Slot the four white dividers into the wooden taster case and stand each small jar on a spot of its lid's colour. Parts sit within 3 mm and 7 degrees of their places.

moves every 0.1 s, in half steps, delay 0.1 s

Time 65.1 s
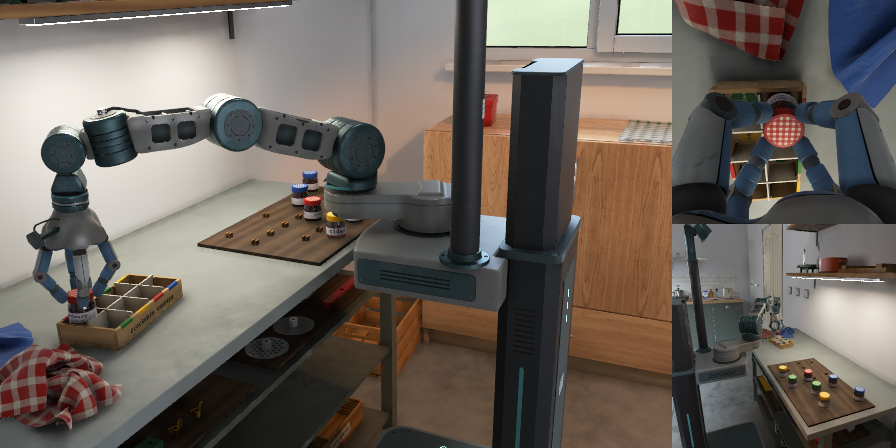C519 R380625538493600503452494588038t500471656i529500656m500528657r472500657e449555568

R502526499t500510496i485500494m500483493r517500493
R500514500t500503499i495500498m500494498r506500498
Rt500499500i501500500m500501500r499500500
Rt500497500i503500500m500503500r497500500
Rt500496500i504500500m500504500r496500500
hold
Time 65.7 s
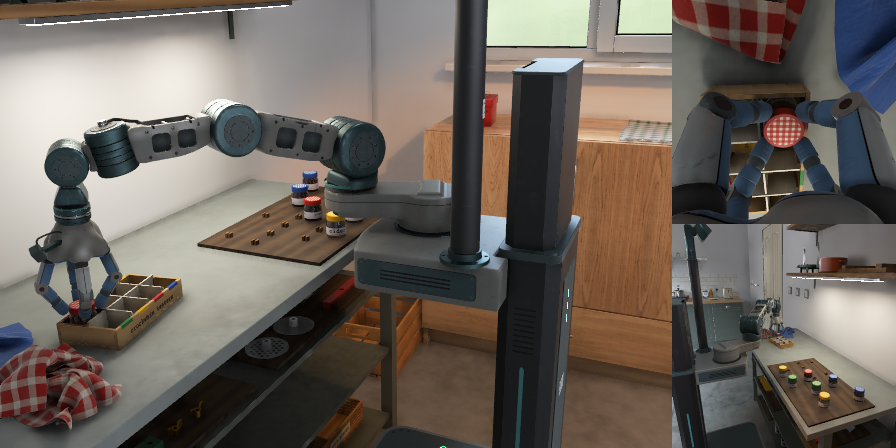C519 R380629538493600503452494588042t500469657i531500657m500530657r470500657e448558569

Rm500504500r497500500
Rt500499500i502500500r497500500
Rt500498500m500503500
hold
Rt500499501i501500501
Ri501500501r499500500
hold
R501496502
R501476502
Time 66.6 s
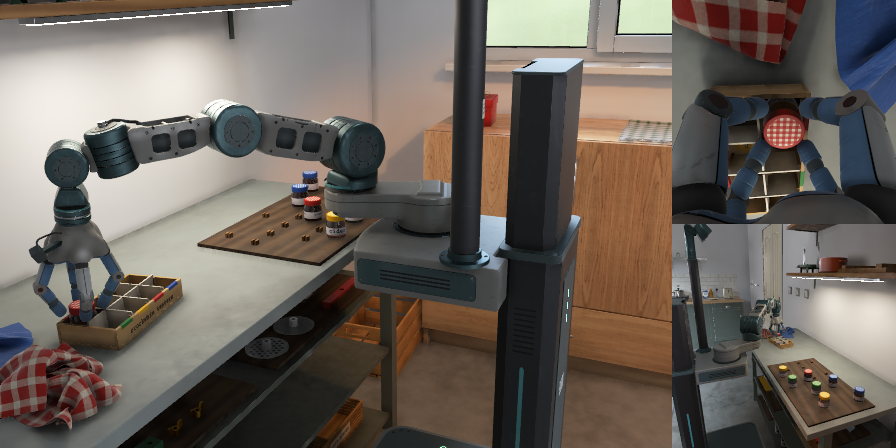C519 R380629538493600503452494588052t500464658i536500657m500536657r464500657e448558569

R504454505498500501500t500498500i502500500m500502500r498500500
R514434525498500507500e530458538
R526430552497498515500t500498500e553436571
R538446581495498525500e580414603
R549470595493498529500e600412617
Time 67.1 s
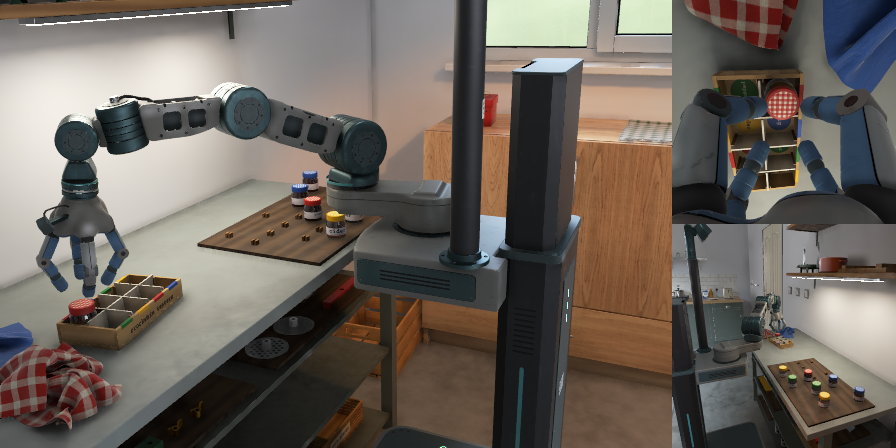C519 R383617544487599502452492587056t500462658i537500658m500537657r462500657e454549577

R556486599493498529500e607432613
R556490599495498528500e602444597
R555492601498498523500
R552494601500498518500
R552496601502498514500
